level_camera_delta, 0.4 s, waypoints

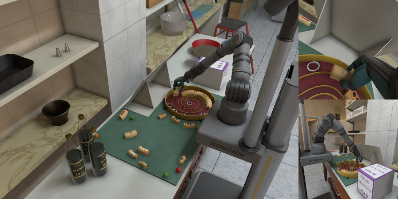R 180 968 1358, -13 98 -15, -77 0 64, 16, tips 13 19 105, 13 57 106, 6 38 52. Base. Camera 1045, 0 61 79, 100 0 0

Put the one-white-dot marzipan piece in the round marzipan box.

R503503509500492500485t501515497i502485496m500500501 B500500500
